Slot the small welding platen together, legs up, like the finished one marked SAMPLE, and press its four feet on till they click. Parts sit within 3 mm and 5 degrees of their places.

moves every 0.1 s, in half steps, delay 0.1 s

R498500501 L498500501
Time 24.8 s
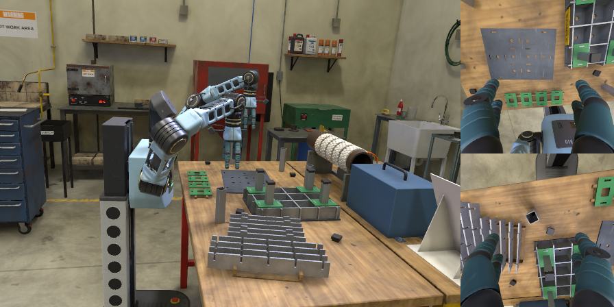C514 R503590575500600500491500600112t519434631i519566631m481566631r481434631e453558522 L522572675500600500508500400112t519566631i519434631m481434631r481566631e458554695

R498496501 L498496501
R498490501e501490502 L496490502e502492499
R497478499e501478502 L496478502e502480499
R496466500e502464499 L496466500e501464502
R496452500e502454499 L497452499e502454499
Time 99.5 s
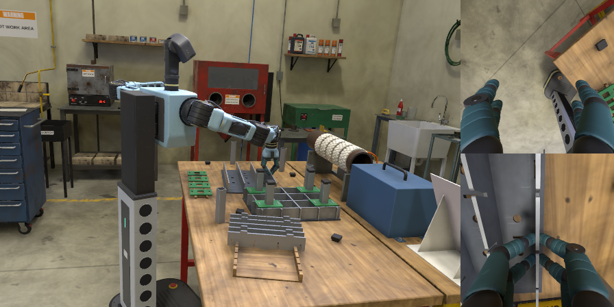C514 R557638700503600500599497510000t519493630i519507630m481507630r481493630e531574628 L407594781500600500585500448112t519566631i519434631m481434631r481566631e347546734

R494496496
hold
R498498496
R501498497
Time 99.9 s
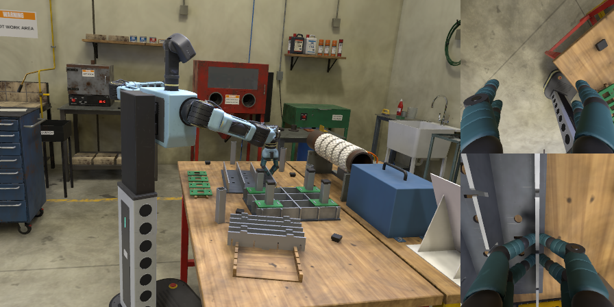C514 R556639700503600500599497510000t519493630i519507630m481507630r481493630e531574628 L407594781500600500585500448112t519566631i519434631m481434631r481566631e347546734

R503500496
R503500496
hold
hold
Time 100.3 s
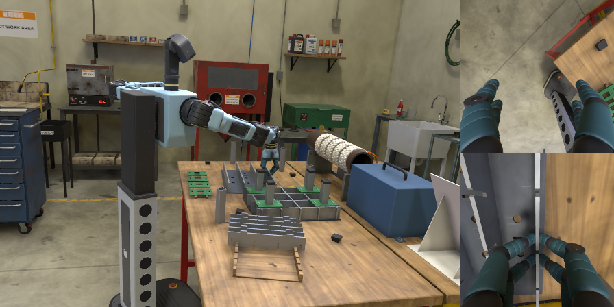C514 R556640700503600500599497510000t519493630i519507630m481507630r481493630e530574628 L407594781500600500585500448112t519566631i519434631m481434631r481566631e347546734

hold
R498498496t500513494i500478488m500478488r500521488
R498496496t500501500i500501500m500501500r500500501
Rt500498500i500502500m500502500r500498500
R501494497t500496500i500504500m500504500r500496500
R501482497t500494499i500505499m500505499r500494499
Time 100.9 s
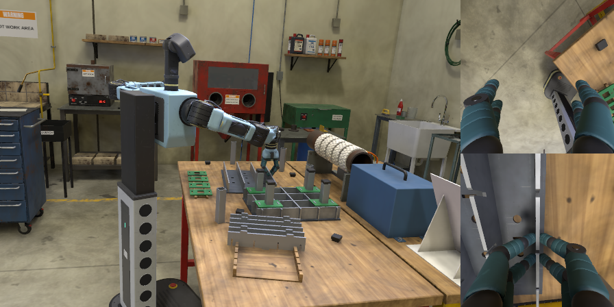C514 R556639700503600500599497510002t519492631i519510631m481510631r481491631e530574628 L407594781500600500585500448112t519566631i519434631m481434631r481566631e347546734

R499464494t500493500i500505500m500505500r500493500
R497438484500496500500t500496500r500496500
R493418468501492502500t500498501r500498501
R491412435501482502500
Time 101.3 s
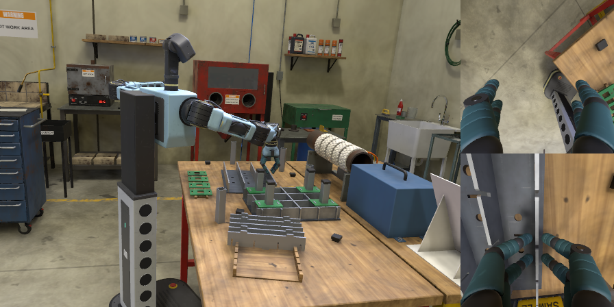C514 R556635700503600500599497510013t519485631i519515631m481514631r481485630e531573627 L407594781500600500585500448112t519566631i519434631m481434631r481566631e347546734

R487418404501474502500
R486430378498468501500
R483436366498464501500e525478368
R483440362498462501500e516472366
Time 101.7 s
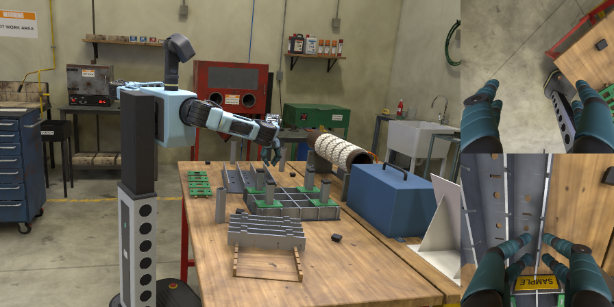C514 R555621688503600502597497522015t519484631i519515631m481515631r481484631e537570612 L407594781500600500585500448112t519566631i519434631m481434631r481566631e347546734

R481440363497462504500
R480442361497462504500
R480442361497462504500
R482442360497462504500
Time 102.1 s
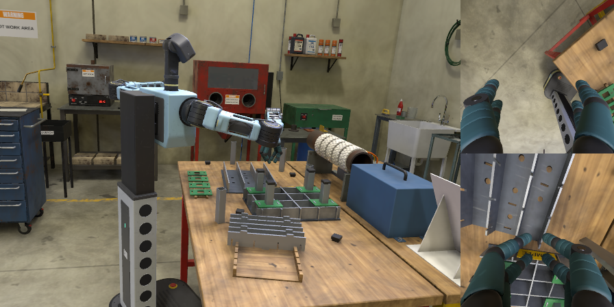C514 R552612667503600502591496542015t519484631i519515631m481515631r481484631e539565590 L407594781500600500585500448112t519566631i519434631m481434631r481566631e347546734

R482444360496462502500
R481454358496460502500
R480468357496460502500
R480482352497460504500
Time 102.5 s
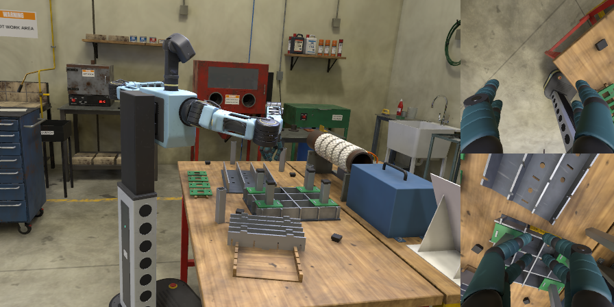C514 R549603645503600502580496560015t519484631i519515631m481515631r481484631e533560569 L407594781500600500585500448112t519566631i519434631m481434631r481566631e347546734

R479492350497460504500
R479498350497458504500
R479500350496458502500
R479500350496458502500
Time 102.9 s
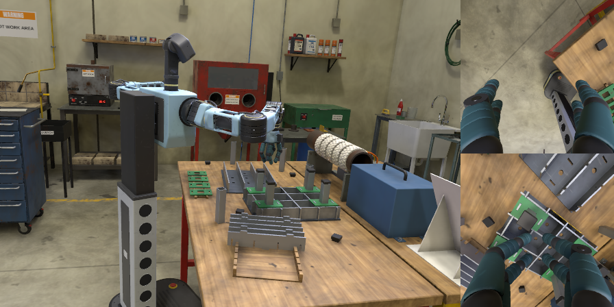C514 R546601621502600502564497576015t519484631i519515631m481515631r481484631e518552549 L407594781500600500585500448112t519566631i519434631m481434631r481566631e347546734

R477500351496458502500e363450426
R479500350498458501500e362460444
R478504353498460501500
R480518357498460501500
